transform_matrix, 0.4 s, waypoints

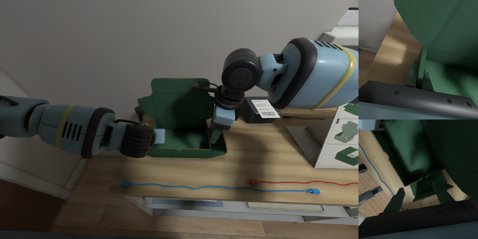R 486 -101 116, 1 7 -100, 98 -21 0, 72. L 529 116 25, 65 0 -76, 2 -100 1, 9. Base. Camera 221 3 453, 67 3 -74, 4 -100 0
right matrix: 0.214 0.977 0.010 0.486 0.975 -0.214 0.068 -0.101 0.069 -0.004 -0.998 0.116; gripper: 0.072
left matrix: 0.759 0.019 0.651 0.529 0.023 -1.000 0.001 0.116 0.651 0.014 -0.759 0.025; gripper: 0.009
base: 0.000 0.000 0.000

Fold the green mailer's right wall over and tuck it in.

right matrix: 0.606 0.795 0.018 0.496 0.763 -0.587 0.271 -0.132 0.226 -0.151 -0.962 0.131; gripper: 0.063
left matrix: 0.740 0.019 0.672 0.530 0.023 -1.000 0.003 0.116 0.672 0.013 -0.741 0.019; gripper: 0.007
